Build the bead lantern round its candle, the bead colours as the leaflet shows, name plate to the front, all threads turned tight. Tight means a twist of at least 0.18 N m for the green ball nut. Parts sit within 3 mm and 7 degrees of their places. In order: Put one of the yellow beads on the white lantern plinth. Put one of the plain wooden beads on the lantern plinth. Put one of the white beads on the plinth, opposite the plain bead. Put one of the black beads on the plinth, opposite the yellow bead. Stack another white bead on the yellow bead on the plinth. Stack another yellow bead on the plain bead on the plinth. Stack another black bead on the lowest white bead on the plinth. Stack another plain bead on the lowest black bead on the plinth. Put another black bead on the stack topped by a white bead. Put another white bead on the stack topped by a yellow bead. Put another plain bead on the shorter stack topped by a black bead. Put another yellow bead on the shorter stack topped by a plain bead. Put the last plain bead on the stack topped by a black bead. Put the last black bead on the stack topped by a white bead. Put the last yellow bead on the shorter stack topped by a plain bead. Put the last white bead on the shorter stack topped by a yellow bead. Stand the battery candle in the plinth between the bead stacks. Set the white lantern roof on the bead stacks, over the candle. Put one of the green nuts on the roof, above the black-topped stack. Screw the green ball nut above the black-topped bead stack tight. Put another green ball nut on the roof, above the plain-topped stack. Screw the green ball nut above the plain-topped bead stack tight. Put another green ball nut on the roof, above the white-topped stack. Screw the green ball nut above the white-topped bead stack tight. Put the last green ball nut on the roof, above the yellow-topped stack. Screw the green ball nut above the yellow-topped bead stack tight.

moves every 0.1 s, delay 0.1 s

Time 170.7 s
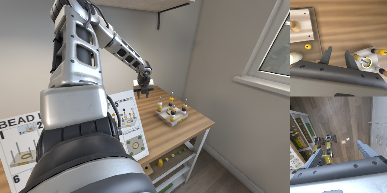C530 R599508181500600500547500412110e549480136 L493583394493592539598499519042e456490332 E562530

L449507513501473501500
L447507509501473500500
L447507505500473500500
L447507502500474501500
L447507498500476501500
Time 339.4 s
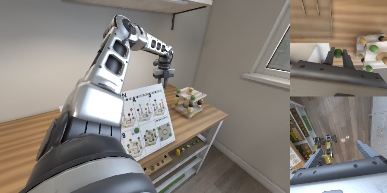C530 R599508181500600500547500412110e549480136 L526572396500600500597500526026e481500342 E562530

hold
hold
B503500500
B512500500
B525500500
B539500500
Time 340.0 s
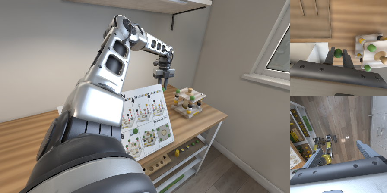C530 R599508180500600500547500412110e549480135 L526572396500600500597500526026e481500342 E562530

L502501501500500501500 B549500500
B556500500
L500500500 B560500500
B561500500
B558500500
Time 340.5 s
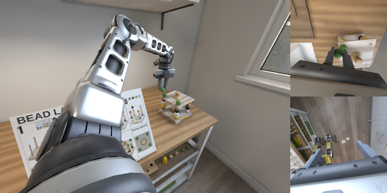C530 R599508181500600500547500412110e546480134 L526572396500600500597500526026e478500340 E562530

B553500500
B545500500
B535500500
B522500500
B509500500
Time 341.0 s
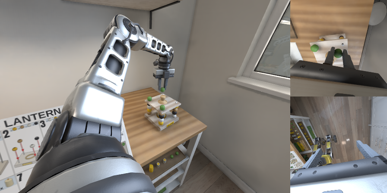C530 R599508181499600499547500412110e548480135 L525572396499600500597501526026e480500341 E562530

hold
hold
hold
hold
hold
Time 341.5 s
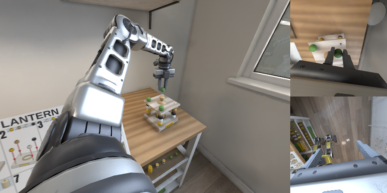C530 R599508181500600500547500412110e549480136 L525572396500600500597500526026e481500342 E562530

hold
L501504504
L502507508
L502508509
L502506508
L501503504501500499500
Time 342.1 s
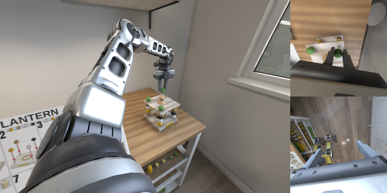C530 R599508181500600500547500412110e549480136 L526574399499600500597501526026e484503343 E562530

hold
L500500500500500500500
hold
hold
hold
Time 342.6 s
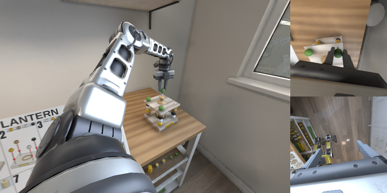C530 R599508181500600500547500412110e549480136 L526575400500600500597500526026e484504343 E562530

hold
L500502500
L500504500
L500505500
L500506500
L500506500
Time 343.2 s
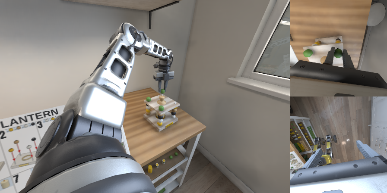C530 R599508181500600500547500412110e549480136 L526577400500600500597500526026e485504344 E562530

L500505501
L500505500
L500505500
L499505500
L500505500
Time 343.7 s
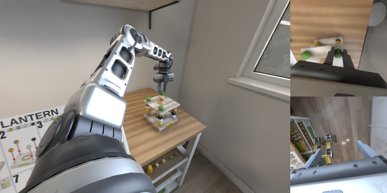C530 R599508181500600500547500412110e549480136 L526580400500600500597500526026e485506344 E562530

L500503500
hold
hold
L500501500500505500500
L500501500500511500500
L501501500500515500500
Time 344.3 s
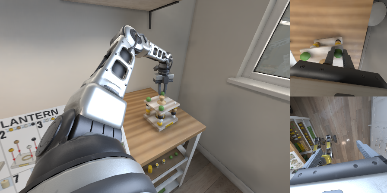C530 R599508181500600500547500412110e549480136 L526581400500600500598500521026e484506345 E562530

L501501500500517500500
L501501500500518500500
L501501500500519500500
L501501500500519500500
L501501500500518501500
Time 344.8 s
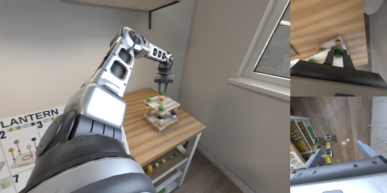C530 R599508181500600500547500412110e549480136 L527581400500600500600500491026e484507345 E562530

L501501500500515501500
L500501500500511500500
hold
L500501500500501500514
hold
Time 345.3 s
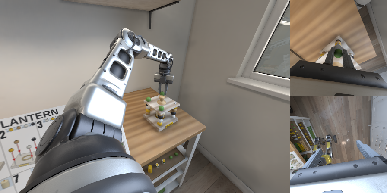C530 R599508181500600500547500412110e549480136 L527581400500600500595500468026e484508345 E562530

hold
hold
hold
L500499499500496500500
L500499499500491500500
L499499498500487500500
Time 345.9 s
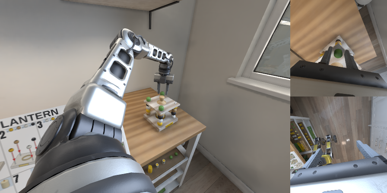C530 R599508181500600500547500412110e549480136 L527581400500600500595500470040e484508345 E562530

L499500498500484500500
L499500498500483500500
L499499497500484500500
L499499498500488500500
L500500499500491500500
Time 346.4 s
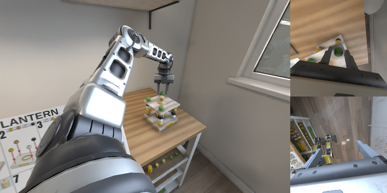C530 R599508181500600500547500412110e549480136 L527581398500600500600500498040e483506344 E562530

hold
hold
L500500500500500500500
hold
L500500500500497500496
L500500500500481500500
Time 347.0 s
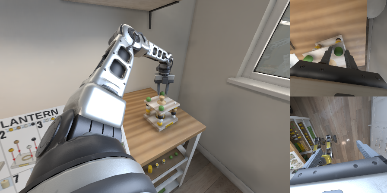C530 R599508181500600500547500412110e549480136 L527581398500600500600500507040e484505344 E562530

L500500500500463500500
L500500500500456500500
L500500500500455500500
L500500500500454500500
L500500499500454500500e503497498
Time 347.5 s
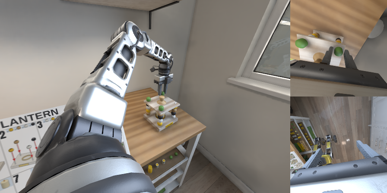C530 R599508181500600500547500412110e549480136 L527581398500600500576500565036e486503343 E562530

L500500500500455500500e500500500
L500500500500456500500e498502501
L500500500500464500500
L500500500500475500500
L500499500500487500500
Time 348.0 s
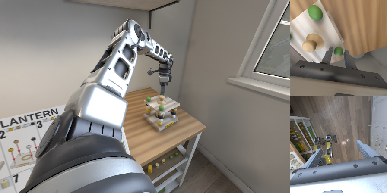C530 R599508181500600500547500412110e549480136 L527580398500600500505500600036e487502342 E562530

L500500500500496500476
hold
hold
hold
L500500500500504500500
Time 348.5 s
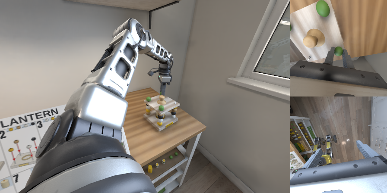C530 R599508181500600500547500412110e549480136 L527580398500600500493500600026e488502342 E562530

L500500500500522500500
L500500500499543500500
L500501500500552500500
L500501500500553500500
L500501500500553500500
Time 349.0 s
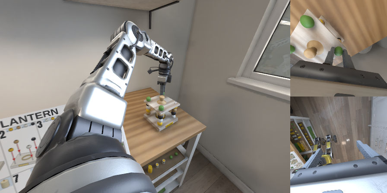C530 R599508181500600500547500412110e549480136 L527580398500600500546500589026e485503343 E562530

L500501500500554500500
L500501500500554500500
L500501500500553500500
L500501500500553500500
L500501500500554500500
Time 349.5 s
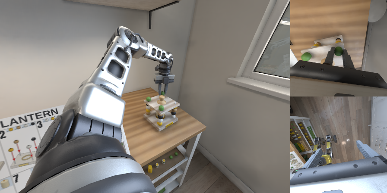C530 R599508181500600500547500412110e549480136 L527580398500600500600500507026e481507345 E562530

L500501500500554500500
L499501500500553500500
L499501500500553500500
L499501500500554500500e494508504
L500501500500554500500
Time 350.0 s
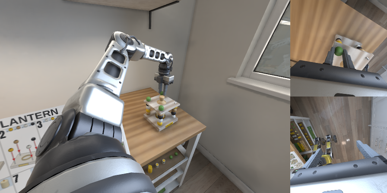C530 R599508181500600500547500412110e549480136 L527580398500600500558500418026e479510347 E562530

L499501500500553500500
L499501500500553500500
L499501500500554500500
L499501500500554500500
L499501500500553500500
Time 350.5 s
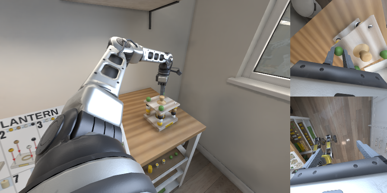C530 R599508181500600500547500412110e549480136 L527581398500600500451500413026e476514348 E562530

L499501500500553500500
L499501500500552500500
L499501500500542500500
L500501500500530500500e497505501
L500501500500516500500
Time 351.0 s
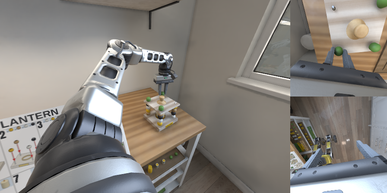C530 R599508181500600500547500412110e549480136 L527581398500600500402500479026e476515348 E562530

L500501500500505500500
hold
L499501500500500500500
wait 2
L500500500500500500500
hold
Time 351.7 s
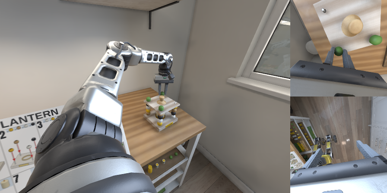C530 R599508181500600500547500412110e549480136 L527581398500600500400500494026e475516349 E562530

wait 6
L500500500500500500510
hold
hold
hold
hold
hold
L500500500500494500500
L500500500500472500500
